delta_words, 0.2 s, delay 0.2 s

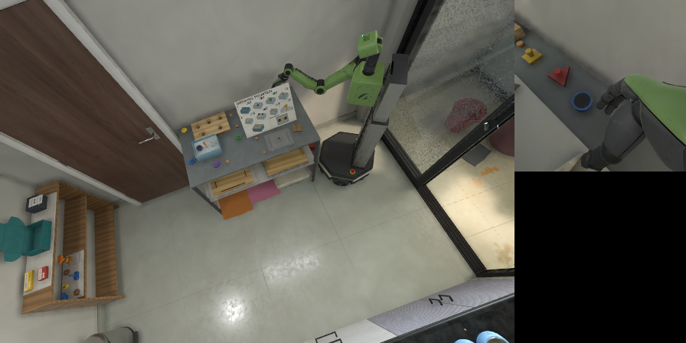R -79 1494 1366, -13 82 -55, -64 35 69, 70, tips 15 5 125, 24 89 125, 6 89 125, -10 40 66. Base. Camera 2447, -14 90 42, 99 16 0

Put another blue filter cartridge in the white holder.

R left 51 down 29 near 5 tipaway 7 ccw 12 tipleft 2 B500500500
